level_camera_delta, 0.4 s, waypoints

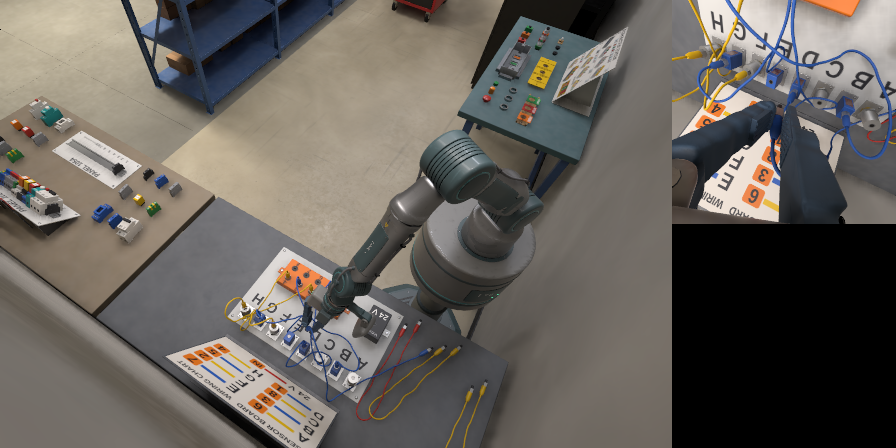R -9 1076 353, -37 91 -16, 82 25 -52, 12. Base. Camera 1254, 4 84 55, 100 -5 0

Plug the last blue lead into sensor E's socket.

R472506506488500496488 B500500500
